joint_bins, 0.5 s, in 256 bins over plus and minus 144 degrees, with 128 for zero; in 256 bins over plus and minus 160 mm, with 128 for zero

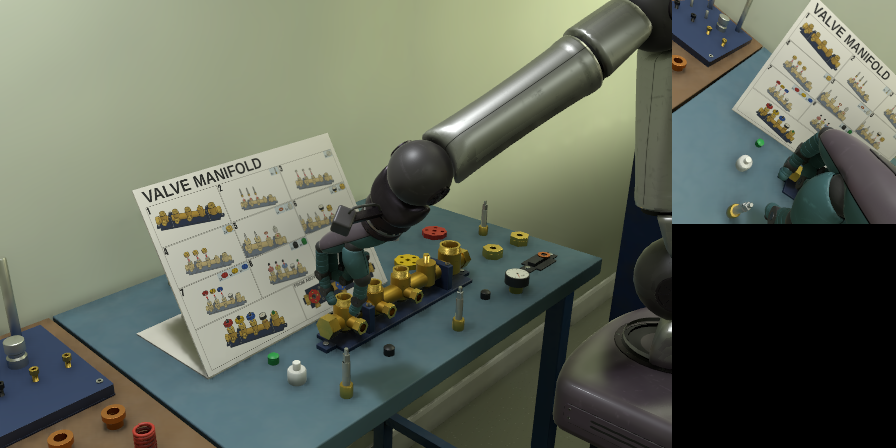R joints -15 13 44 110 -54 51 88, 387 309 152, 0 0 -100, 100 0 0, 15, tips 15 26 124, 15 68 125, 6 43 74, -10 40 66, -21 39 60. Torso joints 653. Base. Camera -229 935 632, 65 -65 -38, -71 -70 -1

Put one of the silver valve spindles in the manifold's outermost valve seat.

129 127 128 127 129 129 127 41 128 128 128 128 128 128 128 128 128 128 128 128 128 128 128 94 128 128 128
